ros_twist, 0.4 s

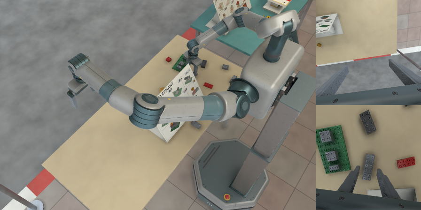R 561 -199 55, -1 0 -100, -98 20 1, 54. L 645 567 576, 21 0 -98, 0 100 0, 128. Base. Camera -126 924 1658, 37 -40 -84, -78 -63 -4

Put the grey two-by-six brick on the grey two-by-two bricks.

right_twist: {linear: {x: 0.000, y: -0.001, z: -0.013}, angular: {x: 0.00, y: -0.01, z: 0.00}}
right_gripper: {position: 0.054}
left_twist: {linear: {x: 0.000, y: 0.000, z: 0.000}, angular: {x: 0.00, y: 0.00, z: 0.00}}
left_gripper: {position: 0.128}
cmd_vel: {linear: {x: 0.000, y: 0.000}, angular: {z: 0.000}}
